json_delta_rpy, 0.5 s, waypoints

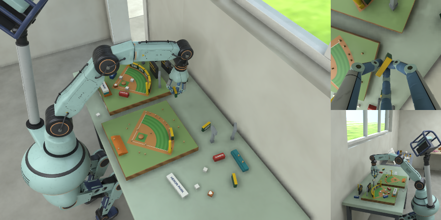R 522 -178 104, -10 5 -99, 90 -41 -11, 9, tips 0 -17 147, 8 6 145, -7 6 145. Base. Camera -184 -1012 1154, 41 54 -74, 79 -61 -1

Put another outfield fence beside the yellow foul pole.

{"arm": {"position": {"x": -103.4, "y": -114.2, "z": -0.2}, "rotation": {"roll": -0.4, "pitch": 0.1, "yaw": -10.7}, "grip": 0.00, "thumb": {"thumb_x": 0.0, "thumb_y": 10.4, "thumb_z": -4.1}, "index": {"index_x": -5.9, "index_y": -4.1, "index_z": -2.9}, "middle": {"middle_x": 5.1, "middle_y": -5.1, "middle_z": -4.0}}, "base": {"forward": -0.3, "left": 0.0, "turn_left": 0.0}}
